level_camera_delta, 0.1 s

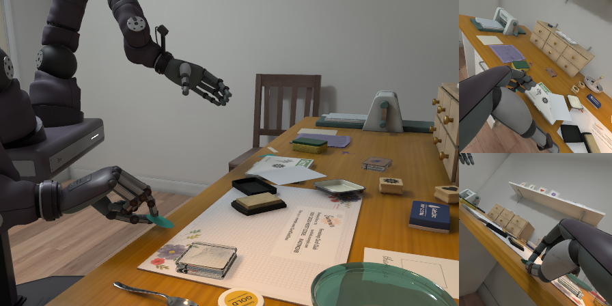R -145 283 683, 75 62 24, 59 -79 19, 0, tips 15 35 140, 15 48 141, 7 35 79, -9 32 70, -22 32 63. L -60 111 1087, 46 53 -71, -78 -13 -61, 114, tips 15 24 137, 21 -109 141, 4 -109 141, -13 -110 136, -28 -111 118. Camera 307, 0 24 97, 100 1 0

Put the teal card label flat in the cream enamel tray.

R504492501500500500500t500506499i501495498m500500496r500500496l500500497 L500500500500500500500
